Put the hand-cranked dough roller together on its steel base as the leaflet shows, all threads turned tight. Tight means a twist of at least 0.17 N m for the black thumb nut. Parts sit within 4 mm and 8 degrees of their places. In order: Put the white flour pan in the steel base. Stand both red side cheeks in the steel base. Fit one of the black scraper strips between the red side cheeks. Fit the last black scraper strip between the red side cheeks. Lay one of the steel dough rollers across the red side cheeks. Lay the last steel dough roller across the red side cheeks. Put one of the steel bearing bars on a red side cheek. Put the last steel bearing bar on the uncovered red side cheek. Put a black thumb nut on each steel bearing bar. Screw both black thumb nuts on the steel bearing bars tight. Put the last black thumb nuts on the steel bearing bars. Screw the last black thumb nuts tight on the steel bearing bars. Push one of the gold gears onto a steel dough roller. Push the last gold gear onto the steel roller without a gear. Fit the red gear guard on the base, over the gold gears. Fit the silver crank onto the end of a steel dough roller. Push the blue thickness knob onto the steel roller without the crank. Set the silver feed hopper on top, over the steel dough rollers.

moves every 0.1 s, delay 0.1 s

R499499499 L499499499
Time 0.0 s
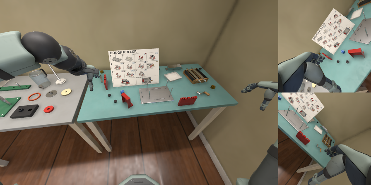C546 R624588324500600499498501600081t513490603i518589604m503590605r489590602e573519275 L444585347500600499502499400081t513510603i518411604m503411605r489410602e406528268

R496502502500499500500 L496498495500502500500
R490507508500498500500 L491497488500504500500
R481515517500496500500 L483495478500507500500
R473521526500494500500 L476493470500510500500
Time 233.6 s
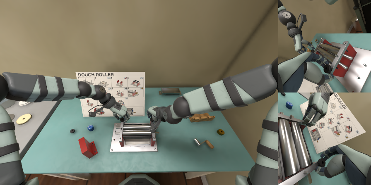C546 R518631323501600499448501585028t512519604i520559606m505559605r491534551e571527285 L475630322499600500401499513027t512480604i521441605m506441605r492464546e415538286

R500499499500444500500 L500499498501445500500i499500500r500501504
R501500500500444500500m500501500 L501499499500444500500t501500500i499499500r500501505
R501500500500447500500 L501499500501448500500r500501504
R500500500500451500500 L501499500501452500500r500501504
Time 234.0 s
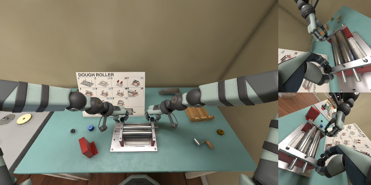C546 R518630323501600500401501515027t512520604i520559606m505559605r491534555e580534288 L476631322499600499425499433027t512480604i520441605m506441605r492465552e415532281

R500499499500454500500 L500499499501454500500e553479505
R500499498500456500500 L500499499501456499500r500500502
R500499498500457500500 L501498499501457499500r500500501
R499500498500455500500 L501499498500454500500
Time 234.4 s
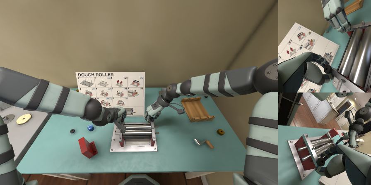C546 R518630323500600500413500451027t512520604i520559606m505560605r491534555e569536294 L475630322499600500480500402027t513480604i520441605m506441605r492466555e439523281

R499500499500453499500 L500499499500451500500
R499500499500448499500 L499499500500447500500
R499500499500445499500 L499499500501444500500
R498500498500457500500 L499500498501457500500
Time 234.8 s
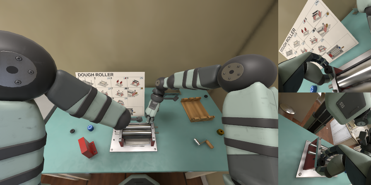C546 R518630323500600500465500406027t512520604i520559606m505560605r491534555e548538298 L475630322499600499549500413027t513480604i520441605m506441605r492466555e464524280

R498499498500480500500 L500500498501479499500
L500499498500494500500
hold
R501499499500500500500
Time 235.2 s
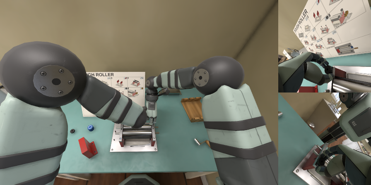C546 R518630323500600500493500400027t512520604i520559606m505560605r491534555e543539297 L475630322499600499572500431027t513480604i520441605m506441605r492466555e468526280

hold
Ri500498500 Li500501500
R500500499501501500500t500503500i500495500m500496500 L499500500500502499500t500497500i500504500m500504500
R501500499501503500500t500504500i500493500m500495500 L500499499500504499500t500496500i500505500m500505500
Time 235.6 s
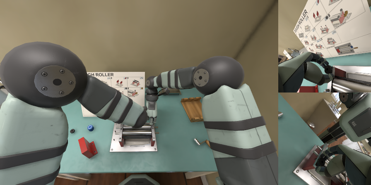C546 R518630323499600500493500400027t512520604i520559606m505560605r491534555e543538297 L475630322499600499572500430027t513480604i520441605m506441605r492466555e467526280

R501499499500509500500t500504500m500495500 L501499499500509500500t500496500i500505500m500505500
R500499499500517500500t500504500i500498499m500495500 L501499499500516500500t500496500i500504500m500504500
R500500499500527500500t500501500i499496499m500499500 L500500499500527500500t500492498i499506498m500504498
R500499500500537500500t502517495i498489497m500492497r500500499 L500500499500537500500t502476491i498513495m499511494r500500498
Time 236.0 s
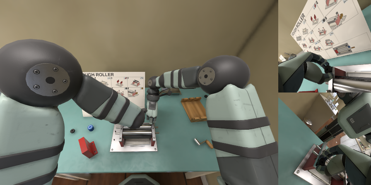C546 R518630323500600500476500403020t512523605i521555606m505555606r491534555e550538297 L476630322499600499558500419020t513478605i520445606m506445606r492466555e464524279

R500499499500544500500t504530487i497482494m500485493r500500497 L500500498500544500500t504464482i497519492m499517491
R500499499500546500500t505531486i497481493m499484492e548498492 L500500498500546500500t504465482r500500497e442499507
R500499499500546500500i496481492m499484492 L500499499500546500500t504464481i497521492m499518492
R500499499500545500500t505526489i496483494m499486494r500500498 L500499499500544500500r500500498
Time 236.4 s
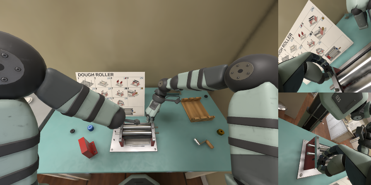C546 R518630323500600500424500435016t511525604i522553606m505554605r491534553e568537294 L475630322499600499501499400016t514475604i519446605m505446604r492466553e442523281

R499498499501544500500t504518494i497487496m500490496r500500498 L499500499500543500500t503466483i499520492m500517492r500500498
R500499500501545500500t504515495i498489497m500492497r500500498 L498500500500545500500t501471486i502519493m503513494r500500498e444516497
R500499500500548500500t503511497i498491497m500494498r500500498 L499500500500549500500t497474488i502518493m503510495r500500498e464511495
R501499499500551501500t502509498i498493498m501496499r500500498 L501500499500553501500t496478491i500514495m501509496r500500498
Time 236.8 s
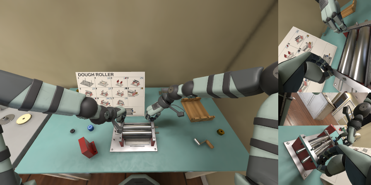C546 R518630323501600500400501494017t512524604i521553606m504553605r491534551e581534288 L475630322499600500442499419015t517475604i519445605m504448604r492466550e420528280

R501499499501554500500r500501498 L501500499500556501500t495481493i499512496m501507497r500500498
R501500499501555500500t502511497i499492498r500501498 L500500500500556500500t496482494i499510497r500499498
R500500499500552500500t503512496i498491497m500494497e475484498 L499500500500552499500t498483494m501507497
R500499499500548500500r500501499 L499500500500549500500m500508497
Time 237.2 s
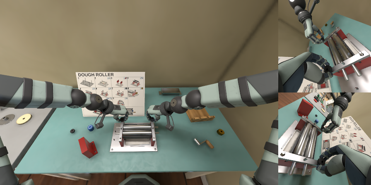C546 R518630323501600499424501565018t512524604i521554606m505554606r491535548e577528284 L476630322499600500401500483017t512476604i520446605m505446605r492465548e417534283

R500500499500546500500t503513497i498490497m499493497r500501499e446484501 L499500500500547501500t500481494r500499499
R500499499501545500500t503517495i498488496m499491496 L499500500500545501500t501478492i498512496m499511495
R499499499500546500500t503524491i497485494m499488495e429490495 L500500500500545501500t501475490i498514495m499513494
R499499499500548500500m500489495 L500500500500548501500
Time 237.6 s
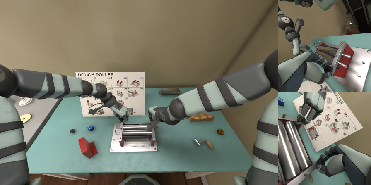C546 R518630323500600499480501598017t513524604i521554606m505554605r491536547e552522283 L475630322500600500412500548017t512475604i520446605m505446605r492464547e428536291

R499499499500551500500t503520493i498487495m500491496 L500500500500551501500t502477490
R500499499500555500500i498487496 L501500499501554501500t502478491
R499499499501555500500e467519509 L501500499501554501500
R499499499501538500500t503519494i498488497 L501500499500537501500
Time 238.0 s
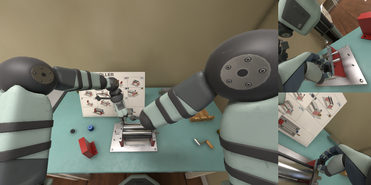C546 R518630323500600499551501586016t512524604i521553606m504553605r491536547e531525281 L475630323501600500467500595016t511475604i521446605m504446605r492464547e449538295

R499499499500516500500t503517494i498489496m501492497 L501499499500515501500
Rt503516495m501493497 L500499499
Rt503510498i498493498m501496499 Lt504478492i497512496m501512495
Rm500495498
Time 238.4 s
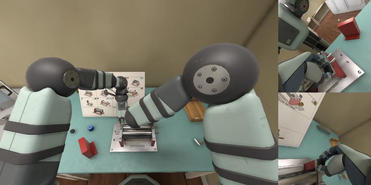C546 R518630323501600499570500571017t512524604i521553606m505554605r491536547e529527283 L475630322501600500490500600016t511475604i521447605m504446605r492464547e454538295

Rt503511497i498492498m500494498
Rt503510497i499493498m500495498 Lt503482494i498510497m500510497
R499500499500498501500t501504499i499497499m500498499 L499500499500498500500t501493498i499504499m499504499
R499500499500496501500t500499500i500500499m500501500 L499500499500496500500t499500500i501500500m499500500
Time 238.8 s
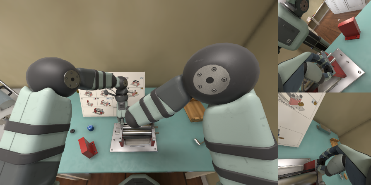C546 R518630323500600499569500572018t512524604i521554606m505555606r491536547e529527283 L475630323500600500489500599017t512476604i520446605m506445605r492464547e453539295

R499499499500489500500i500501500 L499500499500489500500i500499500m499500500
R499499499500481500500t500499500m500501500 L500500499500481500500t500501500m500499500
R499500499500470500500t500499500i500501500m500501500e522494502 L499500499500469500500i499499500
R500500499500460500500t500497500i500502500m500502500 L499500499500460500500t501502499i500498499m500498499
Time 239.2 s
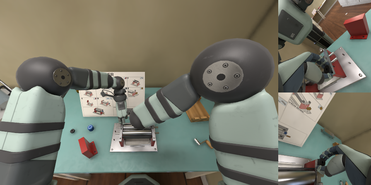C546 R518630323500600499548501587021t512522605i521555606m505557606r491536547e534525282 L475630323500600500463500593021t510478604i521444606m505443606r492464547e445538295

R501500499501454500500t500496500i499506499m500504499r500499502 L499500499500454500500t501503500i500496500m500497499
R501499498501453500500i499505499r500499504 L500499499501453500500i500497500
R502499498500454499500t501499500i499503500m500501500r500499504 L501499499501454500500m500498499
R502500499500455499500i499500500r500499505 L501499499500456500500m500499500e462497485
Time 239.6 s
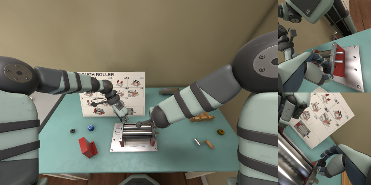C546 R518630323501600499484501599029t512519605i520560605m505560605r491535550e556523285 L475630323499600501414499550027t511480604i520441605m505440605r492464547e428536290

R502500499500456500500i500499500m500499500r500499504e566515502 L501499498500457499500m500501500
R502500499500455500500r500499504e549512496 L501499499501455500500t501500500r500501504
R501499499500452500500 L501499498501453500500
R500499499500447500500 L501499498501449500500r500501504
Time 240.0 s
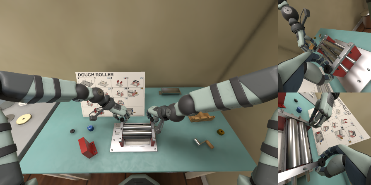C546 R518630323501600499428501569028t513519605i520559605m505559605r491534555e578529284 L475630322499600500401499488027t512480604i520441605m505441605r492465550e416534283

R501499499500444500500 L501499499500445500500r500501505
R501499500500445500500 L501499500500446500500m500500501
R501500500500449500500 L501499500501449499500e529483499
R500500500500452500500 L500499499501452500500r500500502e540484503
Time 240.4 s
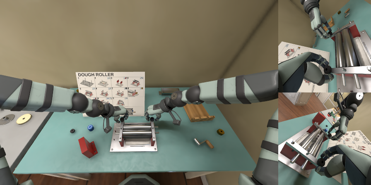C546 R518630323501600500400501499028t513519605i520559605m505559605r491534555e581535288 L475630322499600499437499423027t512480604i520441605m505441605r492466554e421527280

R499499499500455500500 L500499499501455500500
R499499498500457500500 L501499499501457500500e564486502
R500500498500457500500 L501499499501457499500
R500500498500453500500 L501499499500453499500
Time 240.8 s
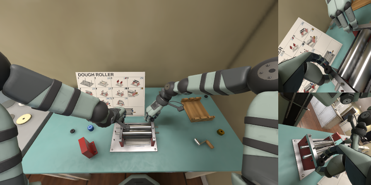C546 R518630323500600501420500440028t513519605i520559605m505559605r491534555e569537295 L475630322499600499494499400027t512480604i520441605m505441606r492466556e445522280

R499500499500451499500 L500499500500450500500
R499500499500447499500 L500499499500446500500
R499500498500449499500 L499499499501447500500e532517510
R499499498500466499500 L499499499501465500500
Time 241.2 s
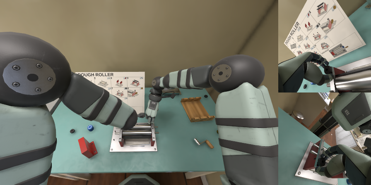C546 R518630323500600500481500402028t513519605i520559605m505559605r491534555e547538298 L475630322499600499563500422027t512480604i520441605m505441606r492466556e466525279

L499500498500486500500
R500499499500498500500
hold
hold
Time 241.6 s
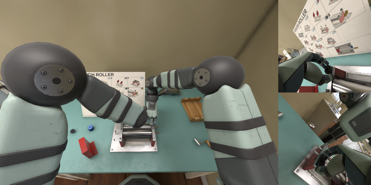C546 R518630323500600500493500400028t513519605i520559605m505559605r491534555e543538297 L475630322499600499572500430027t512480604i520441605m505441606r492466556e467526281

hold
R499500499500502500500t500502500i500498500m500498500 L500500500500502499500t501499501i500502500m500502500
R500500499500505500500t500505500i500495500m500495500 L500499499500505499500t501496501i500505500m500506500
R500499498500512501500t500505500 L500499499500512500500t500496500
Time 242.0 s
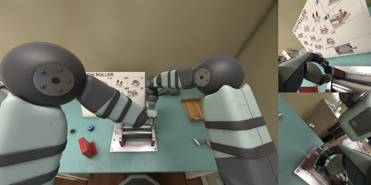C546 R518630323500600500490500400024t513521605i520558605m505558605r491534555e544539297 L476630322500600499570499428025t513480605i520443605m505443606r492466556e467526280

R500499498501521501500t500505500i500495500m500495500 L500499499501520500500t500494500i499505500m500505500
R500499499501532500500t500506498i499497499m500497499 L500500498501532500500t501489497i499505499m500505498r500500499e477494501
R500499499500541500500t503522492i498489497m499490496r500500498 L500500498500541500500t503474490i498512496m500511494r500500498
R499499499499545500500t505535483i497483493m499484492 L500500499500545500500t504466483i497517493m500517491
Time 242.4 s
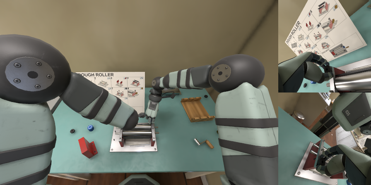C546 R518630323500600501450500413018t512524604i520555605m505555605r491534555e557538297 L475630322499600499534500406017t513475604i520445606m505445605r492466555e458523280

R499499499500546500500t506536481i497481492m499483491r500500497 L500500499500546500500t503471487i498515494m500515493r500500497
R499498499500545500500i497480492m500483491 L500500499500545500500t502471487i498516494m499516493
R499498499500543500500t505534482i498481492m500484492r500500498 L500500499500544500500t502472488i498515495m498515494r500500498
R499498499500542500500t504532484i499482493m500485493r500500498e531498486 L499500499500543500500t502475490i498512496m499513495r500500498e437517498
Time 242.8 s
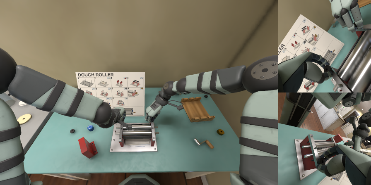C546 R518630323501600500408501461016t513525604i519554605m505553604r491534552e573536292 L476630322499600500471499404016t513475604i521447605m505446605r492466552e431525281

R500498499500545500500t503530486i499484494m499487494r500500498 L499500500500546500500t502478492i498510497m500511496r500500498e456513494
R500499499501549501500t503527488i498486495m500489495r500500498 L500500500500550501500t501481493i498509497m500509496r500500498
R500499499501553500500t502521493i498489497m500491497r500500498 L500500500500554500500t501483494i498508498m500508497r500500498
R500499499500556500500t503520493i498490497m500492497r500501498 L499500500500557500500t500484495i498507498m500507497r500500498
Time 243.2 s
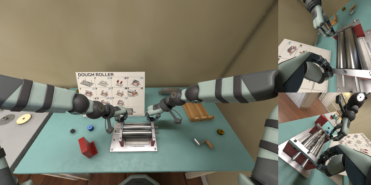C546 R518630323501600500404501529016t512525604i521554605m505554605r491534550e582533286 L475630322499600500417499444017t513476604i520446605m504447605r492466550e415531280

R500499499500555500500t503519494r500501498 L499500500500556500500t500485495r500499498
R500499499500551500500t503517494i498492497m500492497e468483500 L499500500500551500500t500482494i499509497m500508497
R500499499501547500500t503516495r500501499 L500500500500548500500t500481493i499510496m500509496
R499499499501545500500t504516495r500501499e440483501 L500500500500546501500t500479493i498512496m500510496r500499499
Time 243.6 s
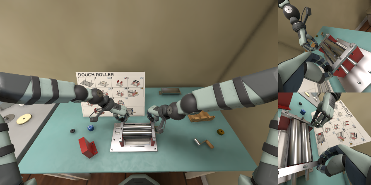C546 R518631323501600498442502582017t511525604i521554605m505554605r491535548e576528284 L475630323500600501400500507017t514475604i520445605m505446605r492465548e416535284

R499499500500544500500t504520493i498489497m500490496 L499500499500545501500t500477491i498512496m500511495
R499499500500546500500t503518494i498490497m500492496r500501499 L500500499499546501500t500474489i497514495m500513494
R499499499500550500500t504521493i498489497m500490496e431499493 L500500499499550501500t500475490
R499499499500554500500t504524490i497487495m500489495 L500500499500553501500
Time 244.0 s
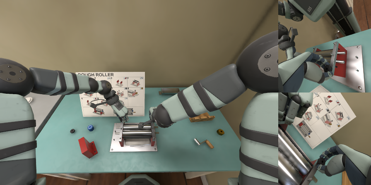C546 R518630323501600498513501599017t512525604i520554605m505554605r491536547e543522282 L475630323501600500433501574016t513474604i520445605m505446605r492464547e434538293

R499499500500556500500t504524491i498487496 L500500499500555501500t501476490
R499499499500549500500e468517505 L501500499500548501500
R499499499500529500500i498488496 L501500499500528501500t501477491i498513496m500513495
R499499499500511500500
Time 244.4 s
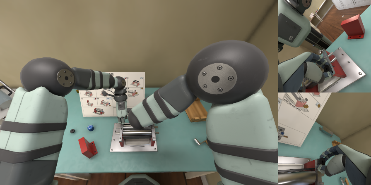C546 R518630323500600499569501573016t512525604i521553605m505554605r491536547e529527282 L475630323501600499489501599016t513475604i520446605m505446605r492464547e453539295

Rt504521492i498489496m500490496
Rt504519493i498490496m500491496 Lt501478492m500512495
Rm500491497 Lt500479492i499512496
Rt504520493m500491496 Li499511496m500511495
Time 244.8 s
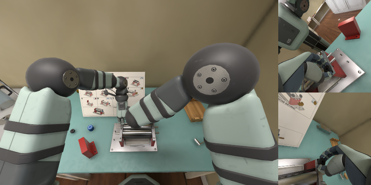C546 R518630323500600499570500571017t512525604i520554605m505554605r491536547e529527282 L476630323501600500489500599017t513475604i520446605m505446605r492464547e453539295

R499499499500499500500t503512497i499493498m500494498 Lt500487496i499507498m500507497
R499499499500497500500t500502500i500499500m500499500 L499500499500498500500t500498500i499501500m500501500
R499499499500493500500t500499500i501500500m500501500 L499499499500494500500t500501500i499499500m500499500
R499499499500486500500i500501500 L499500499501486500500i499499500
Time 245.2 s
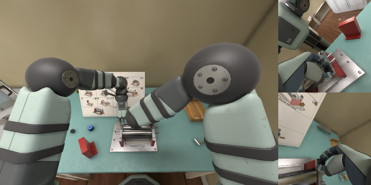C546 R518630323500600499567500574019t512523605i520555605m505555606r491536547e529527282 L475630323501600500486500599019t512477605i520445605m505445606r492464547e452539295

R499499499500477500500t500499500 L499500499501476500500i499499500m500499500
R500500499500466500500i500501500m500501500 L499500499500465500500t501500500i500499500
R500500499500457500500t500496500i500503500m500503500e538493505 L499500499500457500500t501503500i500496500m500497500
R501500498500453500500t500496499m500504499 L500500499500454500500t501504500i500496500m500497500
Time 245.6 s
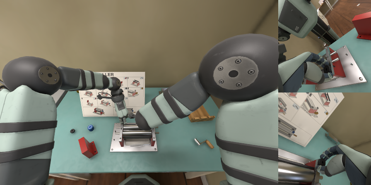C546 R518630323501600499527501596023t512522605i520557605m505557606r491536547e539523282 L475631323500600500443500582023t513477605i520443605m505442606r492464547e438538294

R502500498500453500500t500497499m500503499 L501499499500452500500t500503500m499497499
R502500499500455500500t500499500m500501500r500499502 L501499499500454499500i499500500e458498485
R502500499500456500500m500499500r500499504 L501499499501457500500i500501500m500500499r500501502
R502500499500455500500r500499504e559513499 L501499498501456500500m501501500r500501504
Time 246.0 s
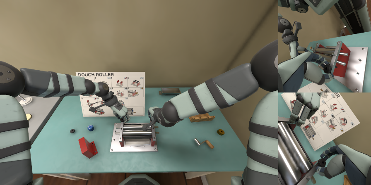C546 R518630323501600499463501593028t512519604i520559605m505560605r491535548e566526285 L475631322500600500405500530028t513480605i519440605m504439605r492465547e422536288

R502500499500452500500t501501500r500499505e542511496 L501499498500453500500r500501504
R501498499501449500500r500499504 L500499498500449499500r500501505
R500499499500445500500r500499504 L500499499501446500500r500501504
R500499500500443500500 L501499499501444500500r500501504
